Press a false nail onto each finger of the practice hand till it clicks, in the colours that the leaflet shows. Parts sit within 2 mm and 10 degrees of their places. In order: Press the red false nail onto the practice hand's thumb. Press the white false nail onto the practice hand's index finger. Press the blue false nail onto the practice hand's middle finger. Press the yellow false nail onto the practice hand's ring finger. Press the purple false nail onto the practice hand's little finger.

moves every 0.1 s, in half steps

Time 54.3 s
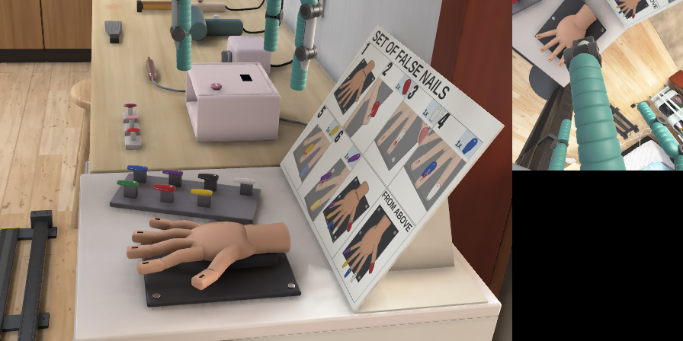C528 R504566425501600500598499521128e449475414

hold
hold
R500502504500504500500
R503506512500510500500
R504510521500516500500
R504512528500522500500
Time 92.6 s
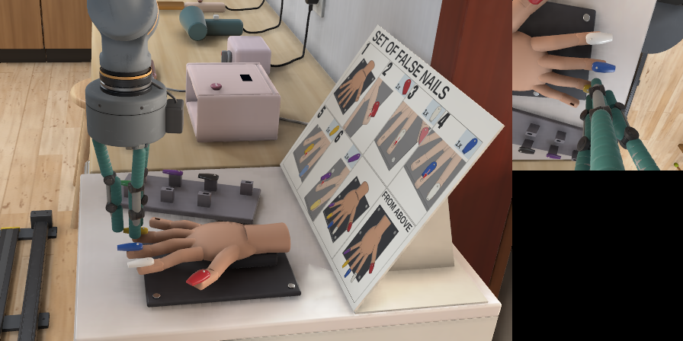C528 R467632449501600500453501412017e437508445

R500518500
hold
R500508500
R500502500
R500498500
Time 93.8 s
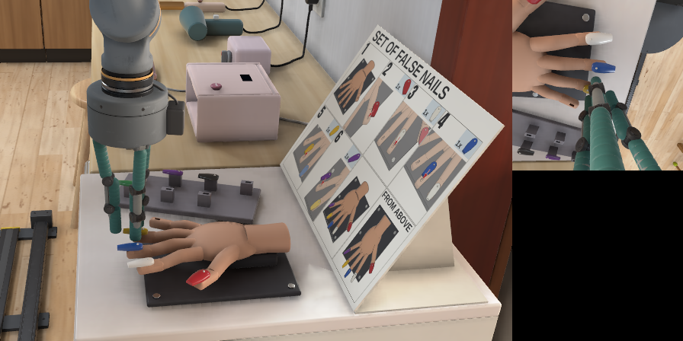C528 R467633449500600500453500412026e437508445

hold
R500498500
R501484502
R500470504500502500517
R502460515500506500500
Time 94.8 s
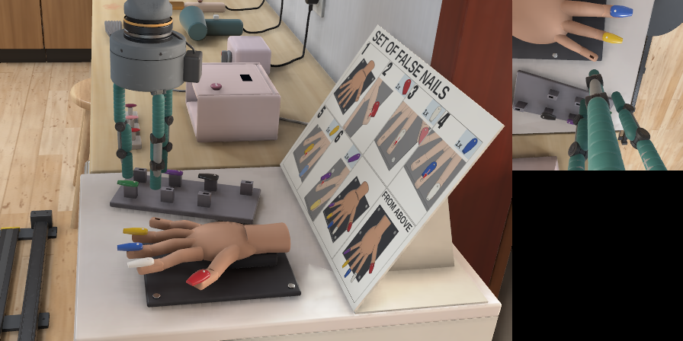C528 R471622472500600499446499416044e433504456

R521504610502506499500
R519508607502506499500
R518516595502508499500
R517526582502508499500
R513530561502506499500
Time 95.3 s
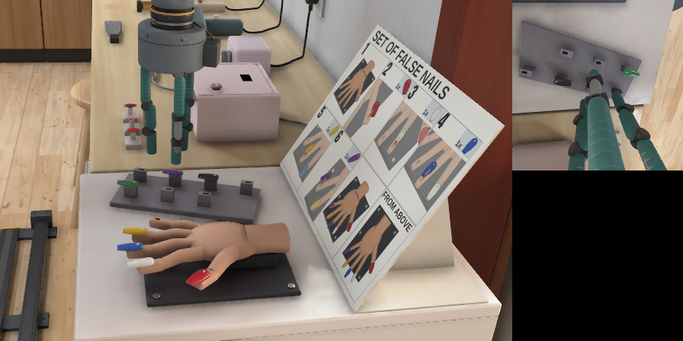C528 R475626498500600499440499420044e436515472

R507530541503504498500
R503518519
hold
R502500499
hold
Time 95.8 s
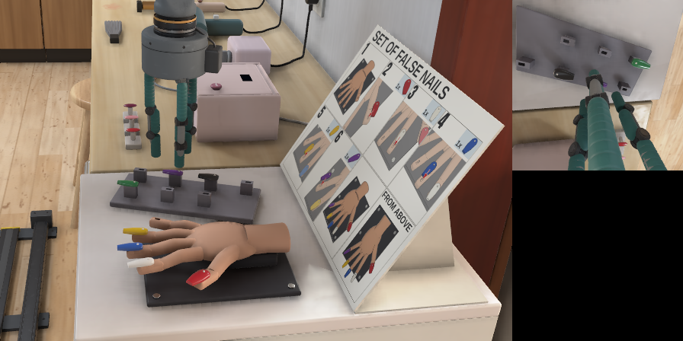C528 R476629502501600500439500421044e437519476

hold
hold
R493512500500500500483
R487524501
R488526503
R492522503
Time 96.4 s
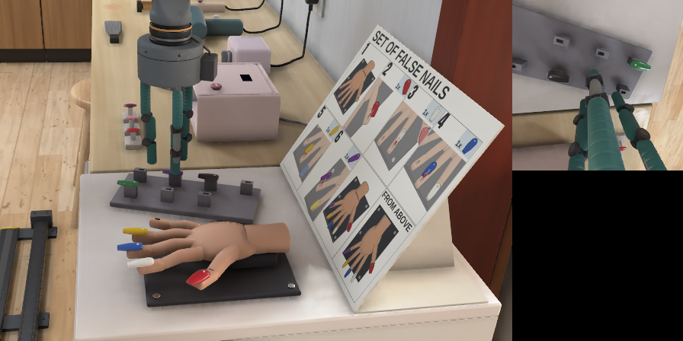C528 R474633502500600500439500421044e437521476

R497518499
R500512500
R500508500
hold
hold
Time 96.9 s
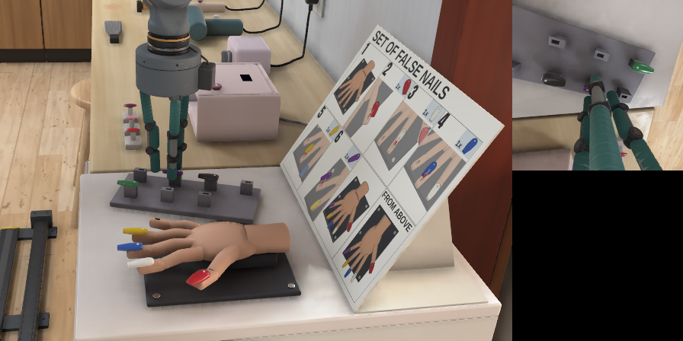C528 R473636502500600500439500421027e437523477

R500500500500500500480
R500500500
hold
hold
hold
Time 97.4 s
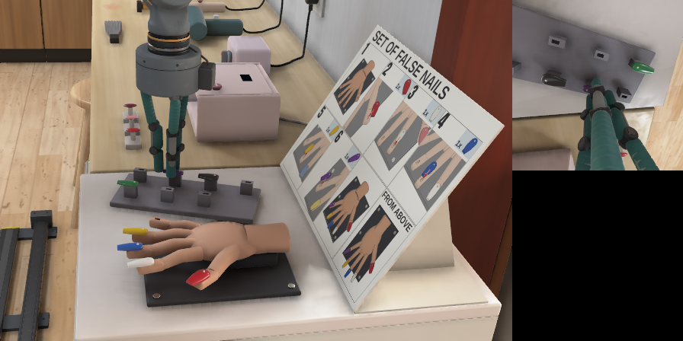C528 R473636502500600500439500421015e437523477

hold
hold
hold
R500490500
R500478500500502500500
R501466497500504500500
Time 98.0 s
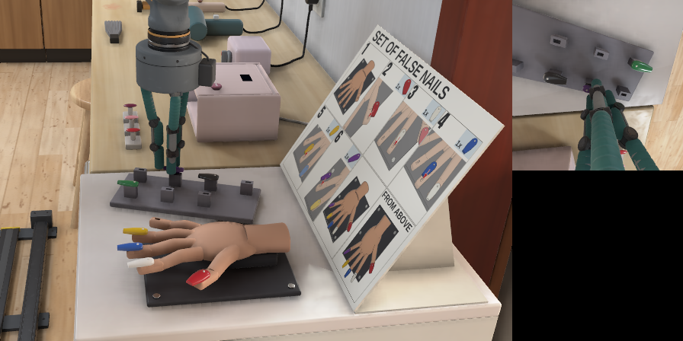C528 R474634502501600500439501421015e436522476

R501460490498504501500
R501454468498504501500
R503454446501504502500
R504470421501504502500
R504492402498506501500
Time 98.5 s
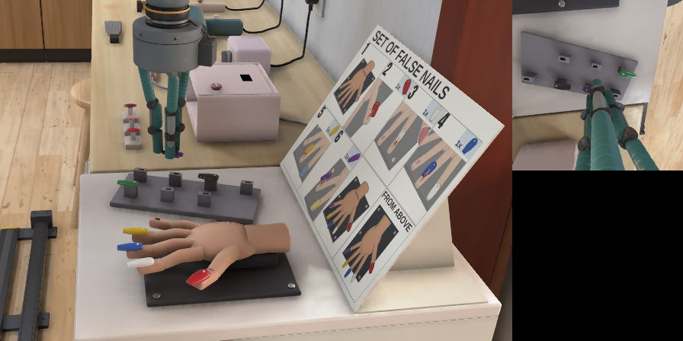C528 R474623491501600501436501423015e435511468

R505506397498506501500e507488444
R504508398498504501500
R503506405498504501500
R504504417498504501500
R504504436498504501500
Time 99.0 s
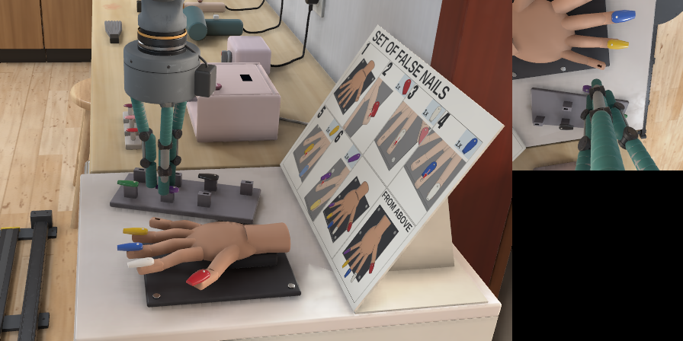C528 R476624464500600501432501426015e437507453

R503504453
R503502475497502499500
R500500493
hold
hold
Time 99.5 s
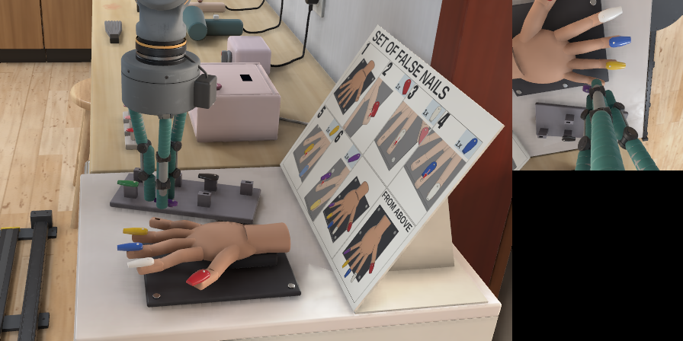C528 R476625458500600500431500428015e438507450

R489510505
R477520508
R475524509
R481522507
R490516504
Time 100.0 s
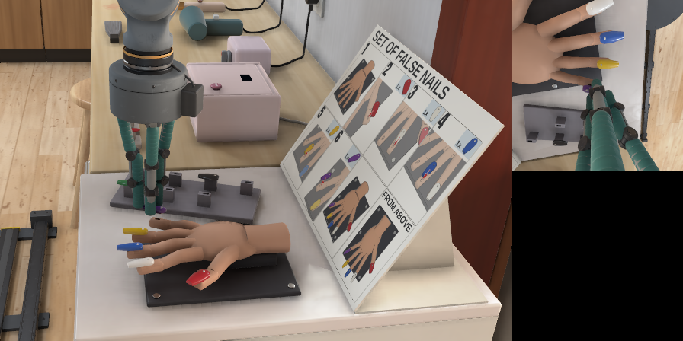C528 R471630460500600500431500428015e437509451

R498512501
R500508500
R500508500
R500506500
R500504500
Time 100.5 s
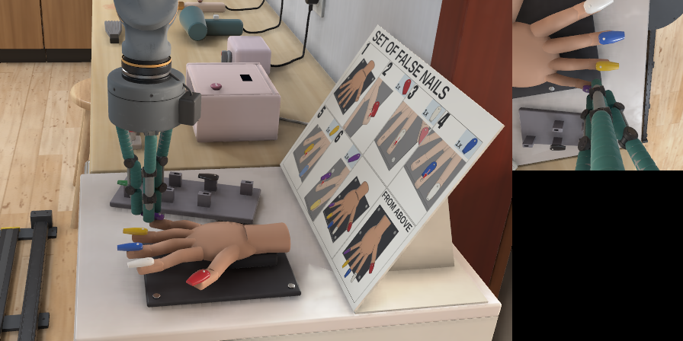C528 R471632460500600500431500428015e437511452

R500502500
hold
hold
R500506500
R500510500
R500514500
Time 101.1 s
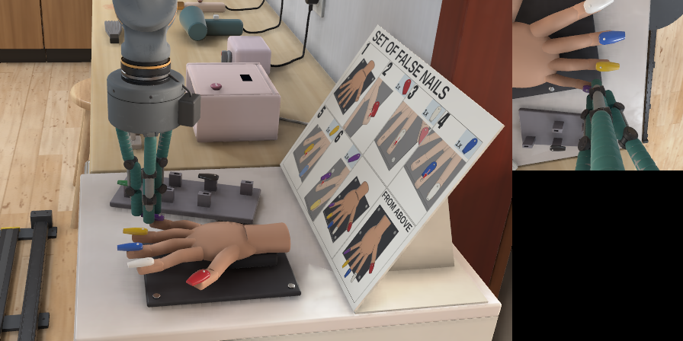C528 R471633460501600500431500428015e437511452

R500518500
R500518500
R500516500
R500510500
R500504500
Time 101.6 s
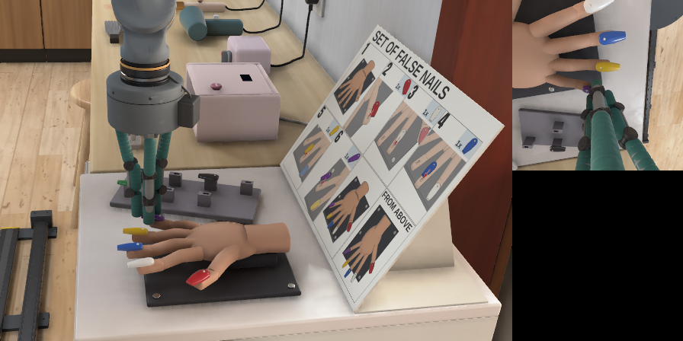C528 R471633460501600500431500428015e438511452

R500500500
R500496500
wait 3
R500496500
hold
hold
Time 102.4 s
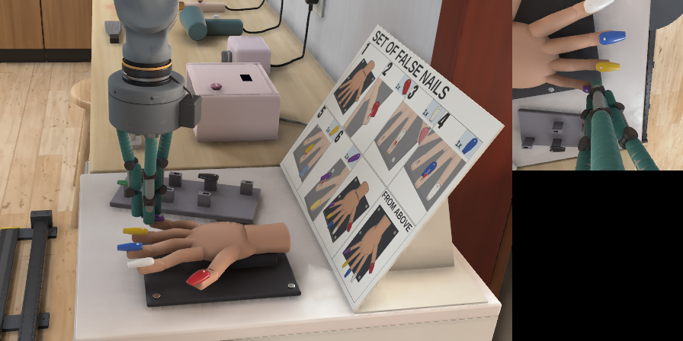C528 R471633460500600500431500428015e438511452

R500496500502500499510
hold
hold
hold
hold
hold
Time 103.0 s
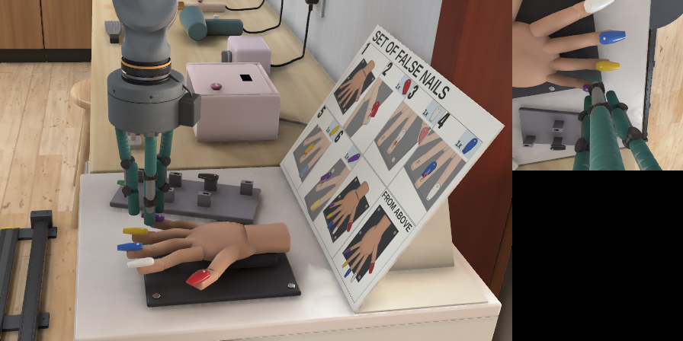C528 R471632460500600500431500428025e437511451

R499494498
R499484498
R497470499498500501519
R496460500
R493444500500500500500
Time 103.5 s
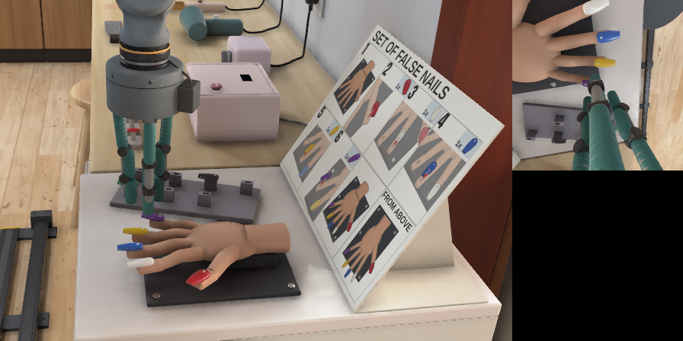C528 R471626460500600500431500428033e435506451

R483428496
R478418495
R475422495
R478434495
R483450496
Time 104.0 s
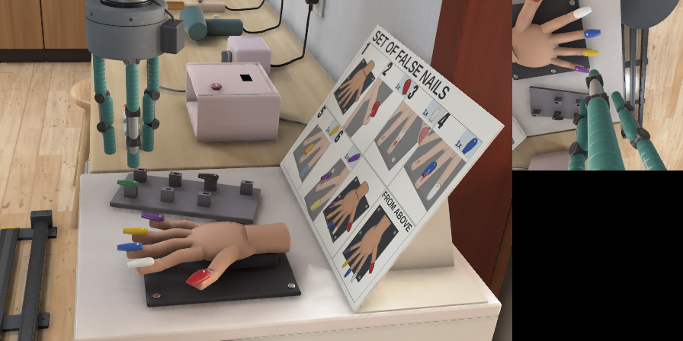C528 R465606459501600500431501428044e423492448

R489470498
R494488499
hold
hold
hold
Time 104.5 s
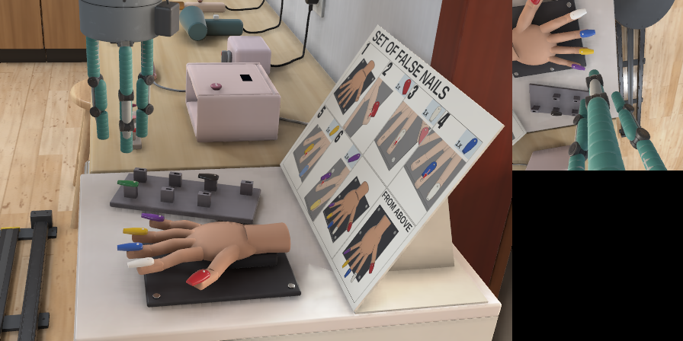C528 R464602458500600500431500428044e421489448

hold
hold
hold
hold
hold
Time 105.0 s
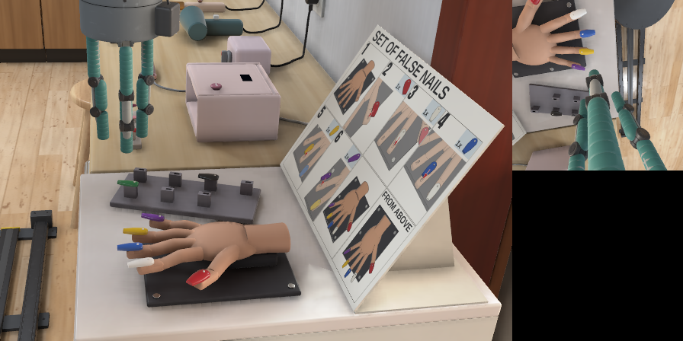C528 R464602458500600500431500428044e421489448

hold
hold
hold
hold
hold
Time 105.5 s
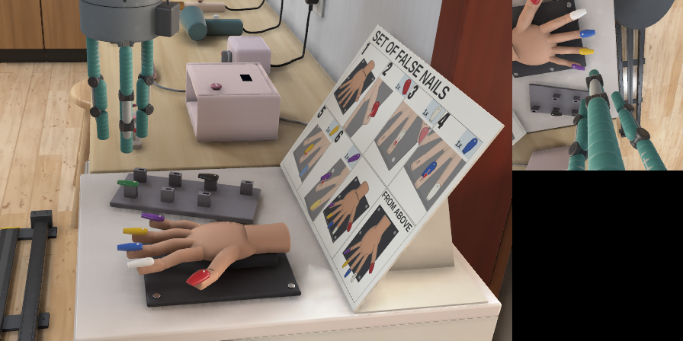C528 R464602458500600500431500428044e421489448

done
